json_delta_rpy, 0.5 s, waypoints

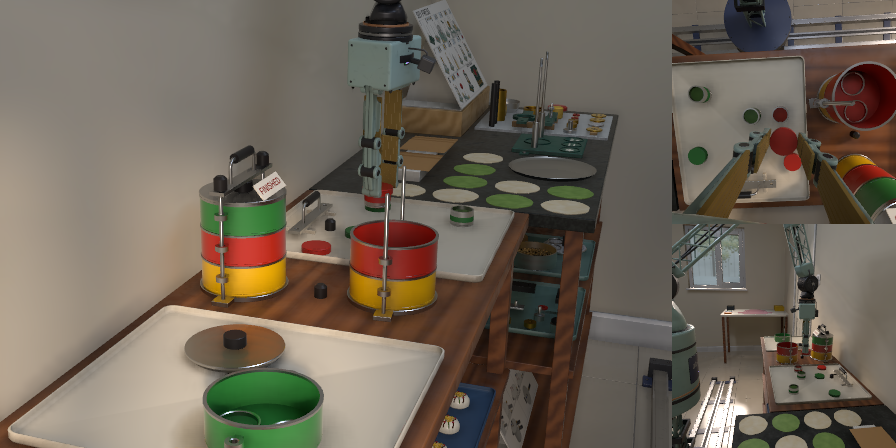R 679 164 147, 1 -1 -100, 19 98 -1, 52. Camera 265 1656 573, 30 -90 -31, -95 -32 2

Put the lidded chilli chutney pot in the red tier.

{"arm": {"position": {"x": -43.7, "y": 172.4, "z": 23.1}, "rotation": {"roll": 0.9, "pitch": 0.1, "yaw": 16.8}, "grip": 0.25}}
